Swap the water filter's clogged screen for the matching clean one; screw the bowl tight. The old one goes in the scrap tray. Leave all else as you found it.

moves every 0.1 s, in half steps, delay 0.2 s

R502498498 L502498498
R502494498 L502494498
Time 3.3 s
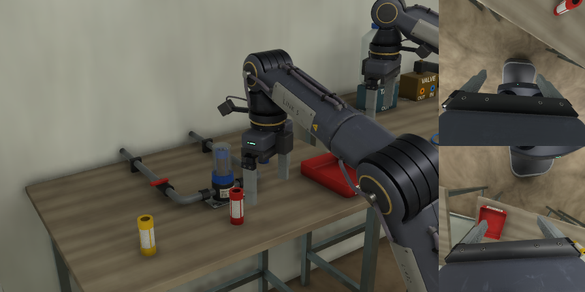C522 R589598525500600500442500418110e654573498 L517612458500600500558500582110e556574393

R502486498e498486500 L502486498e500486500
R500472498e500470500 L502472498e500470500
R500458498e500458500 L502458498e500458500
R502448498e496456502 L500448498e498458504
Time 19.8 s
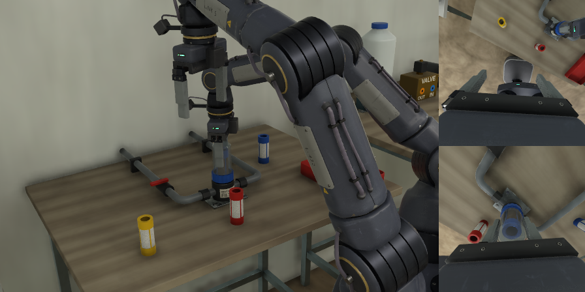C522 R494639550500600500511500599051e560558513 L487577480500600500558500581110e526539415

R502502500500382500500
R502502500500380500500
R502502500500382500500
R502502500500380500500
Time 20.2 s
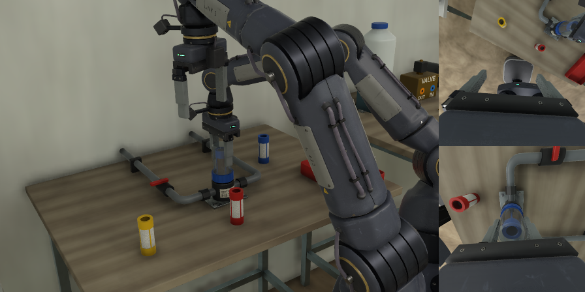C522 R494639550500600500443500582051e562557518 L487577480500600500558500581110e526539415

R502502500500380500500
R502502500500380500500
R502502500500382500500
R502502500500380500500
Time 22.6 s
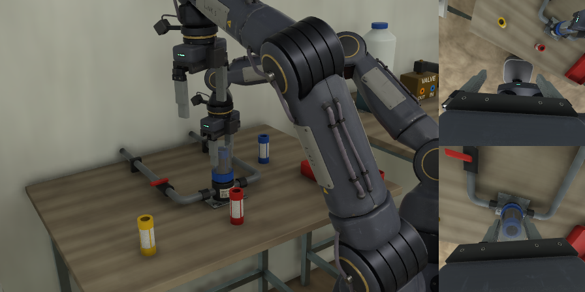C522 R494638550500600500555500583051e572568545 L487577480500600500558500581110e526539415

hold
hold
hold
R502500500500498500510
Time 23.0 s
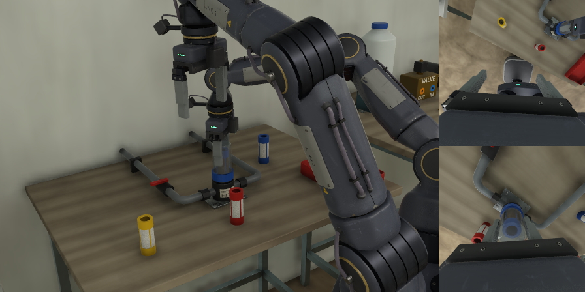C522 R494638550500600500529500596051e572569546 L487577480500600500558500581110e526539415

R502500500500498500509
hold
R502498500500504500500
R502498500500528500500
R502498500500558500500
R502498498500588500500e498494492
R502498498500608500500
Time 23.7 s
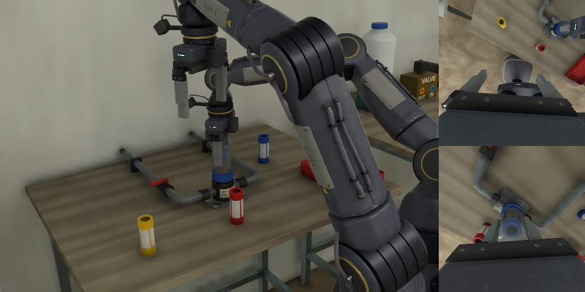C522 R494638550500600500536500593056e572569546 L487577480500600500558500581110e526539415

R502498498500616500500
R502498498502616500500
R502498498500616500500
R502498498500616500500
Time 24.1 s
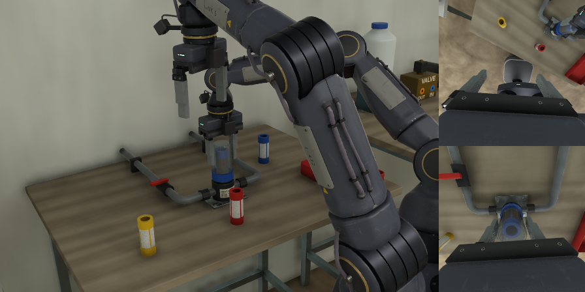C522 R494638550500600500582500557060e572567543 L487577481500600500558500581110e526539415

R502498500500620500500
R500498498500620500500
R502498498500616500500
R502500500500616500500
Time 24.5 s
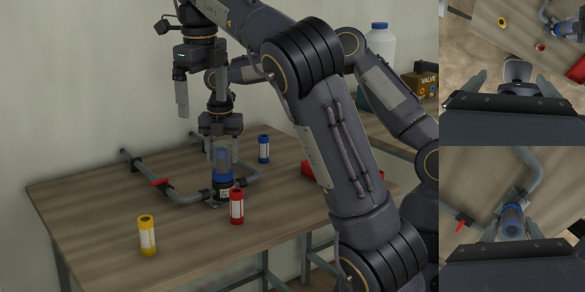C522 R494638550500600500594500467060e571564539 L487577480500600500558500581110e526539415

R502500500500616500500
R502500500500616500500
R502498498502616500500
R502498498500618500500
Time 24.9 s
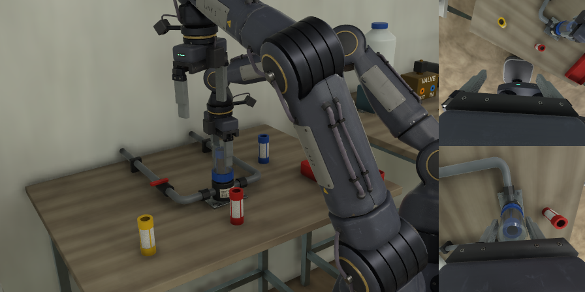C522 R494638550500600500538500408060e569561535 L487577480500600500558500581110e526539415

R502498498500616500500
R502498500500616500500
R502498498500616500500
R502498500500618500500
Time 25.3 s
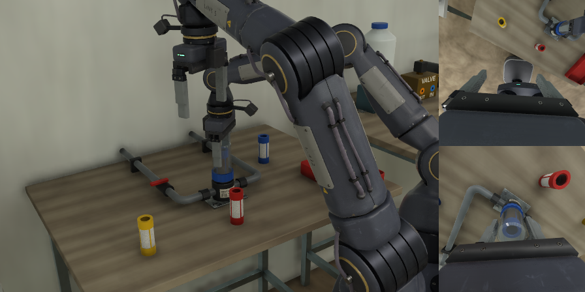C522 R494638550500600500458500409060e568559530 L487577480500600500558500581110e526539415

R502500500500618500500e492498482
R502500500500618500500
R502500500500616500500
R500498498500614502500
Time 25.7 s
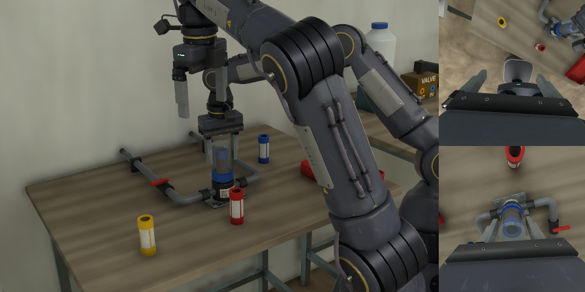C522 R494638550500600500404500471060e566558525 L487577480500600500558500581110e526539415

R502498498502614500500
R504498498500618500500
R502498500500618500500
R502498500500618500500
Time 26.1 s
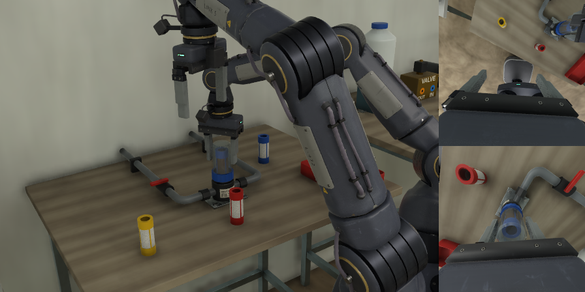C522 R494638550500600500414500551060e564557520 L487577480500600500558500581110e526539415

R502498498500616500500
R502498498500614500500
R502498500500598500500
R502500500502580500460
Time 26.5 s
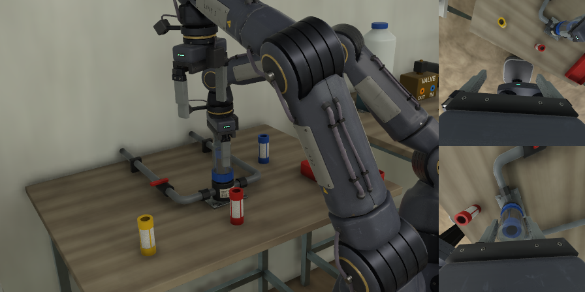C522 R494638550500600500481500598060e561557515 L487577480500600500558500581110e526539415

R502500500502546500460
R502502500500518500460
hold
R502500500500494502490
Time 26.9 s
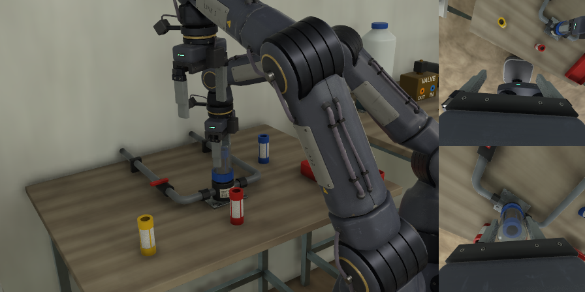C522 R494638550500600500536500593060e559558511 L487577480500600500558500581110e526539415

R502500500500470500490
R502500500500440500490
R502500500500412500500
R502500500500392500500
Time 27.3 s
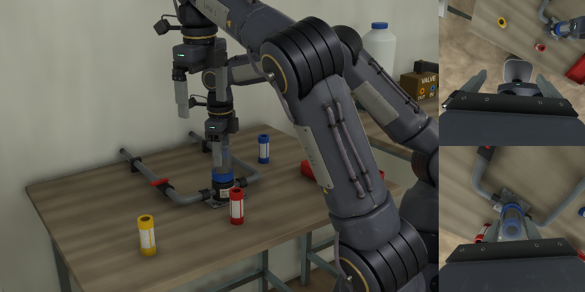C522 R494638550500600500535500594052e559558511 L487577480500600500558500581110e526539415

R502500500500384500500
R502500500500382500500
R502498500500382500500
R502498500500384500500
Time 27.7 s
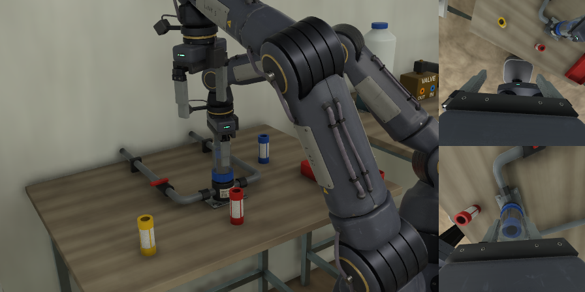C522 R494638550500600500461500592052e562557516 L487577480500600500558500581110e526539415

R502498500500382500500
R502498500500382500500
R502498500500382500500
R502498500500382500500
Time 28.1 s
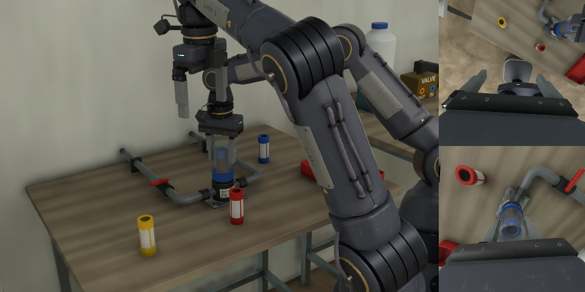C522 R494638550500600500410500543052e564557521 L487578480500600500558500581110e526539415

R502498500500384500500
R502496500500382500500
R502496500500384500500
R502496500500380500500
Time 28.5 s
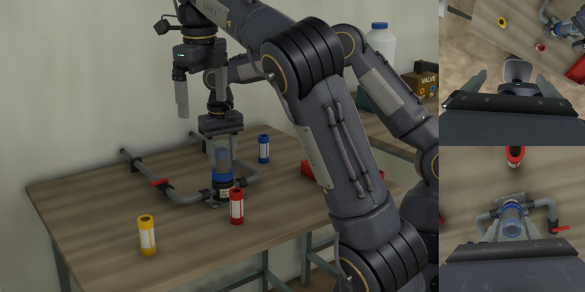C522 R494638550500600500413500451052e567558526 L487577480500600500558500581110e526539415

R502496500500382500500
R502496500502384500500
R502496500502382500500
R502496500502384500500
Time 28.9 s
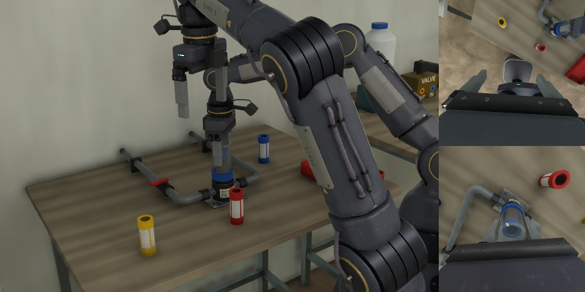C522 R494638550500600500477500403052e568560531 L487577480500600500558500581110e526539415

R502494500502384500500
R502494500502382500500
R502494500502382500500e505518526
R502494500500384500500
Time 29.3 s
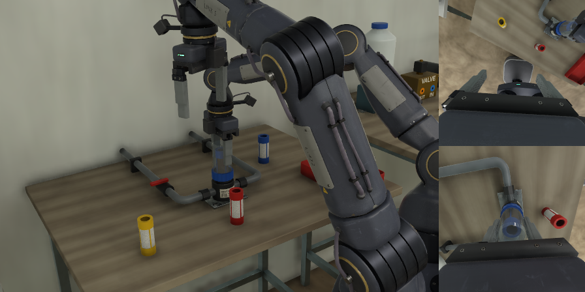C522 R494638550500600500557500418052e570562536 L487577480500600500558500581110e526539415

R502494500500384500500
R502494500500384500500
R502492500500384500500
R502492500500382500500
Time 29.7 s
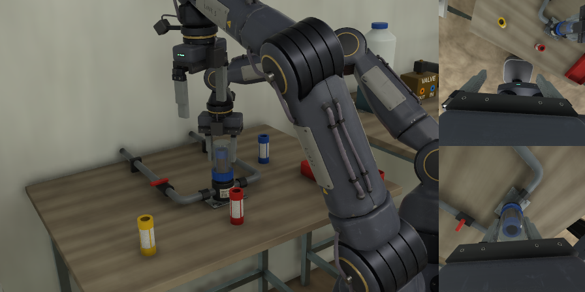C522 R494638550500600500599500488052e571565541 L487577480500600500558500581110e526539415

R502492500500382500500
R502492500500384500500
R502492500500400500500
R502492500500420500500
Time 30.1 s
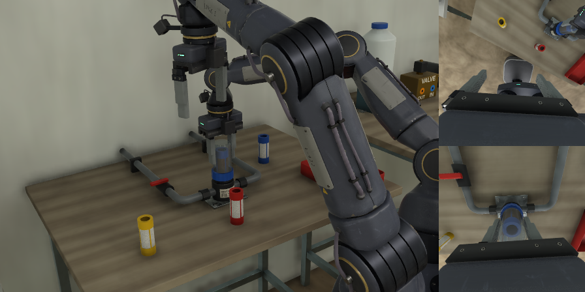C522 R494637550500600500576500565052e572567544 L487577480500600500558500581110e526539415

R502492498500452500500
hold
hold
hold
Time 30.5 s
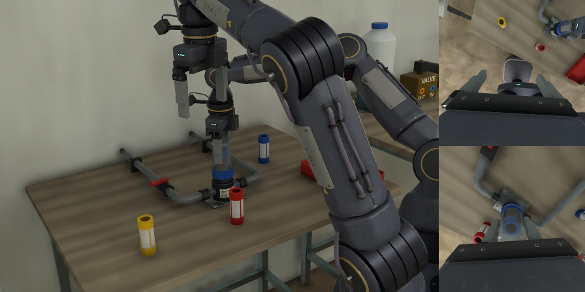C522 R494636550500600500529500596052e572569546 L488577480500600500558500581110e526539415

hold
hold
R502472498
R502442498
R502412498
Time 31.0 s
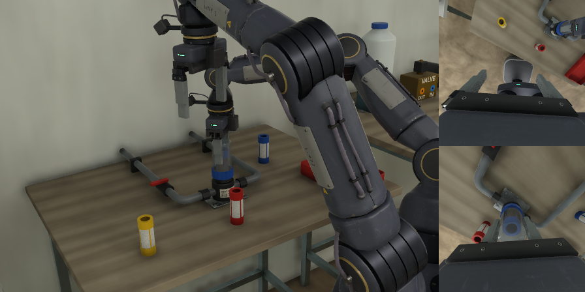C522 R494636550500600500528500596052e572569546 L487578481500600500558500581110e526539415

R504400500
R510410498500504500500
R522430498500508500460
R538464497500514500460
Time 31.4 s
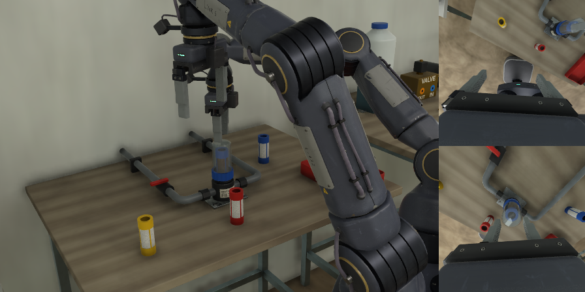C522 R495618550500600500528500596042e573565543 L487577480500600500558500581110e526539415

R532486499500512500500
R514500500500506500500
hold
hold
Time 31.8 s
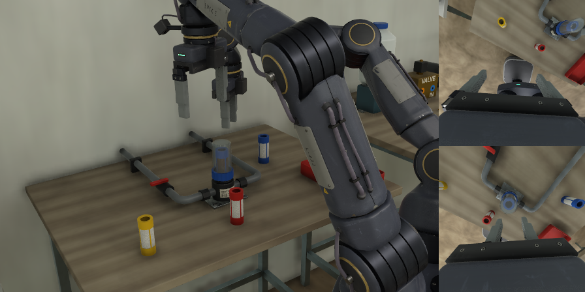C522 R500612550500600500536500593040e578560542 L488577480500600500558500581110e526539415

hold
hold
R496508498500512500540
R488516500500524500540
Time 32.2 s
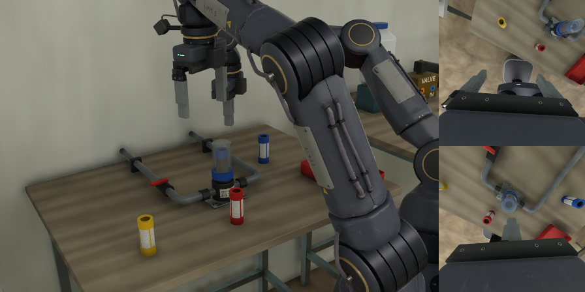C522 R500612550500600500536500593000e578560541 L487577480500600500558500581110e526539415

R482522500500530500540
R482522498500530500540
R484522498500528500540
R486524500500526500540
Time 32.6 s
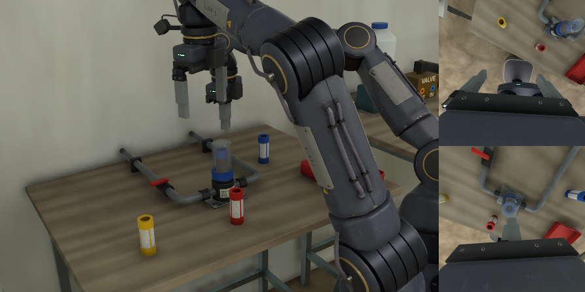C522 R497616550500600500551500586005e575562541 L487578481500600500558500581110e526539415

R490534500500518500540
R496548498500512500532
R500560498
R502562500
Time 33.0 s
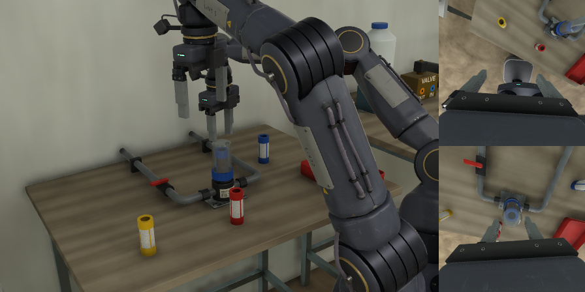C522 R494622550500600500564500577062e572564541 L487577480500600500558500581110e526539415

R502560500
R502550500500500502460
R502530500500500502460
R502512500500500500460
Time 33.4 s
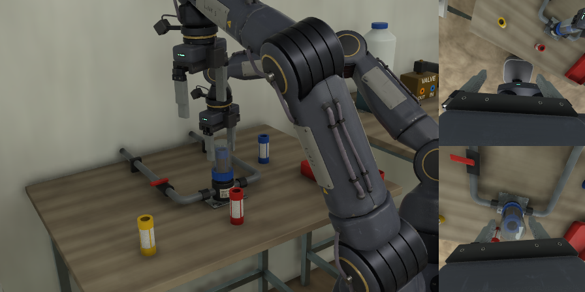C522 R494635550500600500565500576073e572567543 L487577480500600500558500581110e526539415

hold
R500500498500500500460
R500498498500500500490
R500498498500500500490
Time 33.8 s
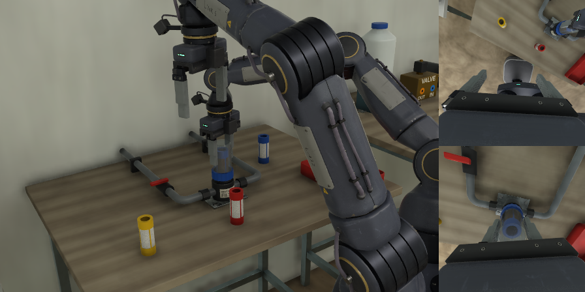C522 R494638550500600500565500576052e571568544 L487577480500600500558500581110e526539415

R500498498500500502490
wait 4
R500498498500484500500
R500496498500468500500
R500494498500460500500
R502492498500456502500
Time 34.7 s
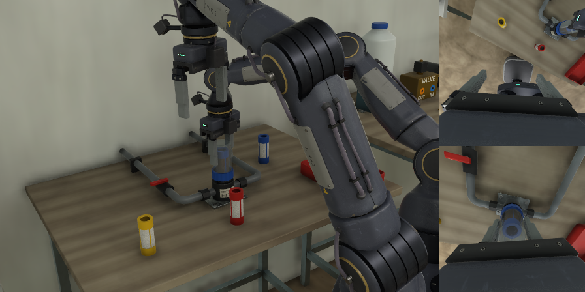C522 R494638550500600500562500578052e571568544 L487577481500600500558500581110e526539415

R502490498500456502500
R502490498500454502500
R502490498500468500500
hold
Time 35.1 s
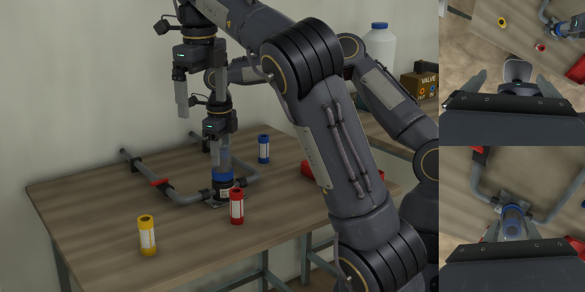C522 R494638550500600500541500591052e572569545 L487578481500600500558500581110e526539415

hold
hold
R504472500
R504444500
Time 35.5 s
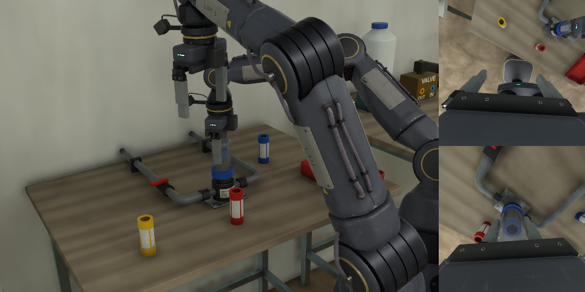C522 R494637550500600500528500596052e572569545 L487577480500600500558500581110e526539415

R502412498
R502400498
R510408498500504500500
R524432497500510500500
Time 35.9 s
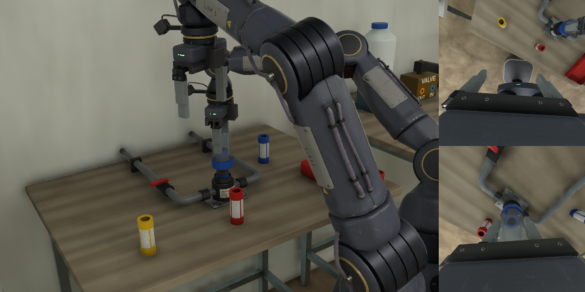C522 R494629550500600500528500596052e572566543 L487577480500600500558500581110e526539415

R550466497500520500500
R572492494500530500500
R588506494500536500500
R592512492500538500500
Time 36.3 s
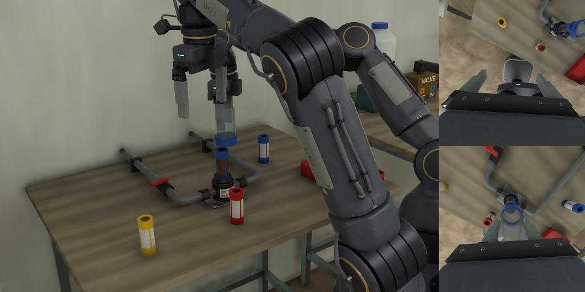C522 R499613549500600500535500594052e577561541 L487578480500600500558500581110e526539415

R594516492500540500500
R590526494500538500500
R578548494500532498500
R564574495500526498500
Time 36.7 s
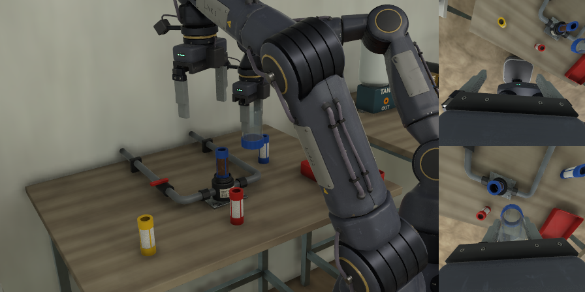C522 R517615548499600500559500581052e595551541 L487577481500600500558500581110e526539415

R540594497500518500500
R518604498e493520526
R506608498e475530533
R502602498
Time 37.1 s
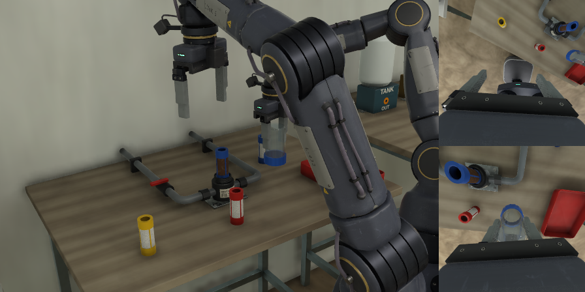C522 R530629548500600500573500568052e605548540 L488577480500600500558500581110e526539415

R502580498500500500500
R502554498
R500534498
R500522500
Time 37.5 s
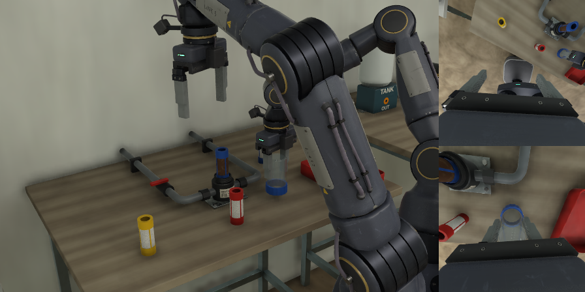C522 R530650547500600500574500568052e599554546 L487578481500600500558500581110e526539415

R500510500
hold
hold
R502504500500500500517
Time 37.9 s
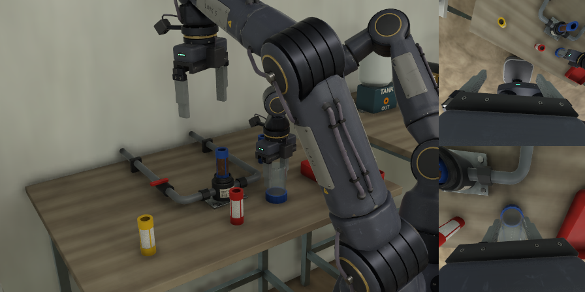C522 R530655547500600500574500568052e598556547 L488577480500600500558500581110e526539415

hold
hold
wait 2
R502494498
R502472496
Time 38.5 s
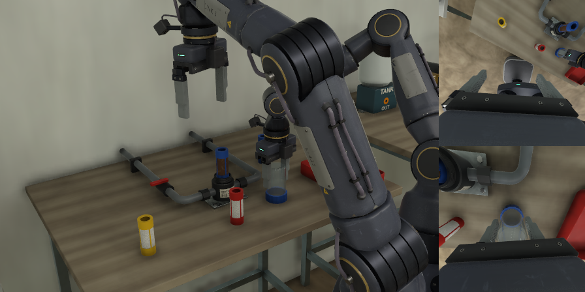C522 R530655548500600500574500568066e597556547 L487578481500600500558500581110e526540415

R502448498
R500422500
R498406498
R488402498
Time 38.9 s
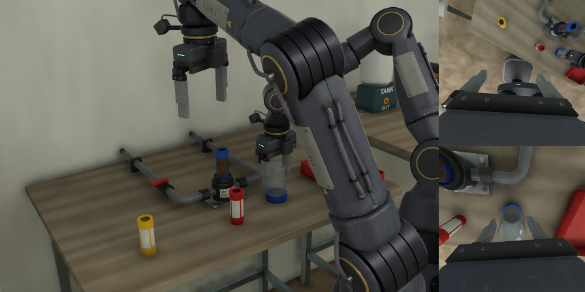C522 R530650547500600500574500568069e599554546 L487577481500600500558500581110e526539415

R474408501500500500494
R446434501
R422460504
R406482504
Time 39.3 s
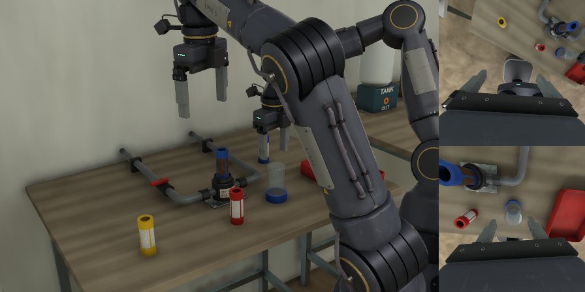C522 R528631548500600500574500568069e603550541 L488577480500600500558500581110e526539415

R402494506500500500493
R402500504
R412504504
R434516501502500502500
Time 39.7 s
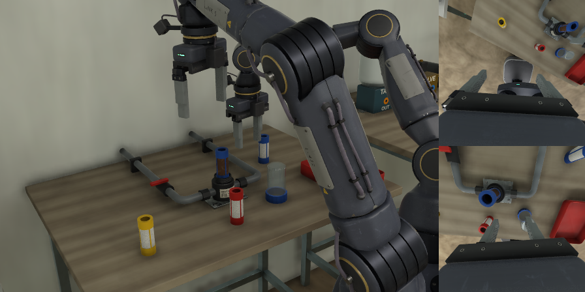C522 R509626549500600499574500568058e587557543 L487578481500600500558500581110e526539415

R462530501
R484538500
R494538500500500502494
R500526500
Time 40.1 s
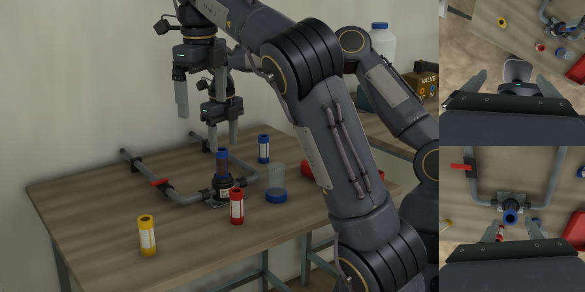C522 R495629550500600500574500568058e573565542 L487578480500600500558500581110e526539415

R502512500500500500500
hold
R502498498500500500494
hold
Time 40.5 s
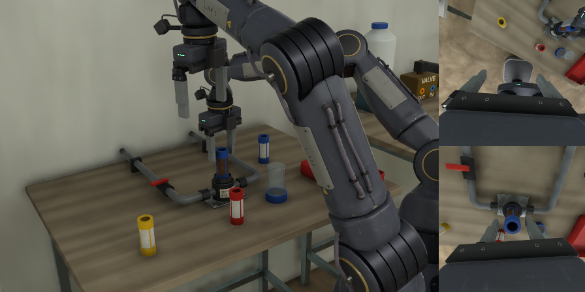C522 R494635550500600500574500568052e572567543 L487577480500600500558500581110e526539415

R502498498500500500494
hold
R502500500500500500494
hold
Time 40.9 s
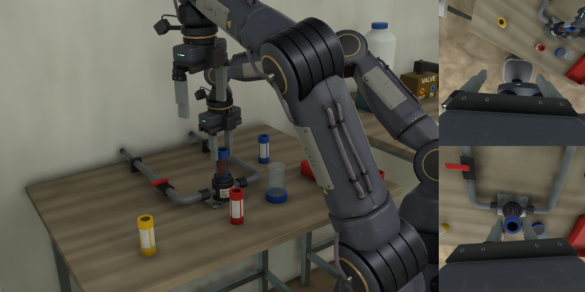C522 R494635550500600500574500568040e572567543 L487577480500600500558500581110e526539415

R502500500500500500494
hold
R502494498500500500494
R502472498
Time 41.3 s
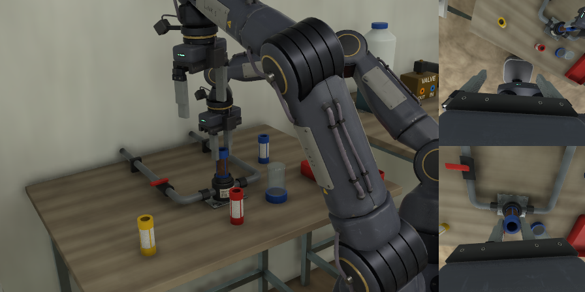C522 R494635550500600500574500568034e572567543 L487577480500600500558500581110e526539415

R504446500
R510430500500502500500
R520430504500504500500
R546452511502510500500
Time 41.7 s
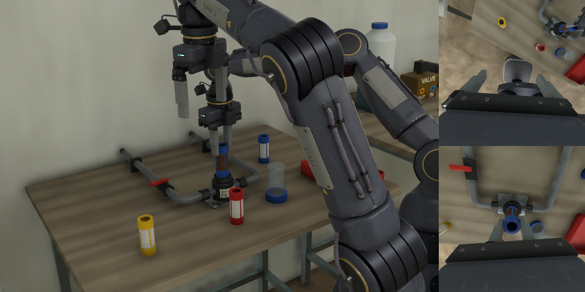C522 R494630550500600500574500568034e572565542 L487578481500600500558500581110e526539415

R574478518500514500500
R599492526500518500500
R609496528500520500500
R611500528500522500500
